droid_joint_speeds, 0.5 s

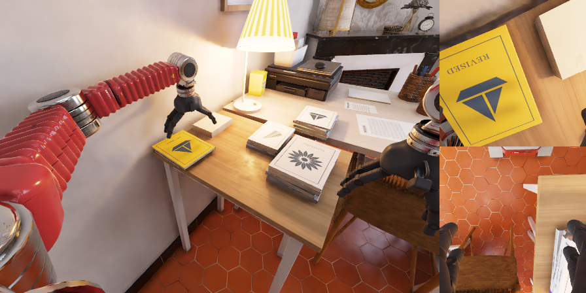R joints 91 21 -70 91 84 -107 -23, 543 -66 134, 0 0 -100, 0 100 0, 126, tips 18 -74 147, 18 74 147, -18 74 147, -18 -74 147. L joints 86 63 -70 75 -103 92 -17, 588 534 80, 11 7 -99, 89 -45 7, 126, tips 18 93 134, 18 -92 134, -18 -92 135, -18 92 134. Torso joints 326. Camera 130 52 475, 64 48 -60, 60 -80 0

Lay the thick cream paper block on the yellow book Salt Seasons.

[0.00, 0.00, 0.00, 0.00, 0.00, 0.00, 0.00, 0.00, 0.000, 0.000, 0.000, 0.000, 0.000, 0.000, 0.000, 0.000, 0.000, 0.000, 0.000, 0.000, 0.02, -0.08, -0.01, -0.12, -0.07, -0.12, -0.44, 0.00, 0.000, -0.016, 0.012, 0.000, 0.019, 0.012, 0.000, 0.016, 0.012, 0.000, -0.019, 0.012, 0.000]
